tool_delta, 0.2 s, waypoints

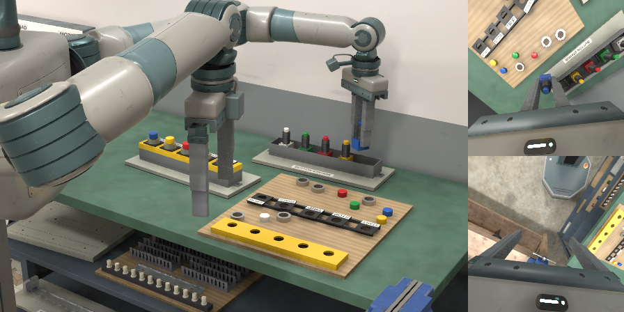R -34 509 1100, 0 100 0, 25 0 97, 128. L 306 686 1769, 0 100 0, -42 0 91, 28. Base. Camera 820, 0 38 92, 100 0 0

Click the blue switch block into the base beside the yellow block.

R500500500500500500500 L475523500500500475472 B500500500
